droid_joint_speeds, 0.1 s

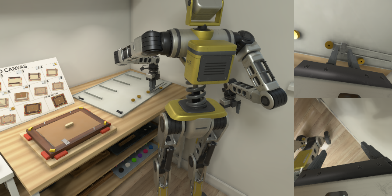R joints -52 12 5 135 0 -85 0, 112 -308 -16, -1 -20 -98, 11 -97 20, 110. L joints 62 26 -86 82 65 -78 -77, 456 106 31, 0 0 -100, 70 -71 0, 29. Torso joints 485. Base. Camera -829 434 637, 87 -20 -46, -20 -98 4

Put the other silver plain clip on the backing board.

[0.00, 0.00, 0.00, 0.00, 0.00, 0.00, 0.00, 0.00, -0.03, -0.02, -0.01, -0.06, -0.02, 0.04, -0.02, 0.74, 0.000, 0.000, 0.000, 0.00]
